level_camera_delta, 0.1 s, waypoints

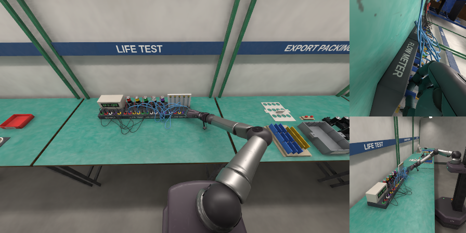R 117 729 728, -22 31 92, -98 -3 -22, 0, tips 13 38 105, 18 59 109, 7 45 62, -11 44 56, -22 42 51. Base. Camera 783, 0 74 67, 100 0 0

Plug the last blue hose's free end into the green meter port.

R500510498499500498501t507523482i507472479m500500500r500500499l501500499 B500500500
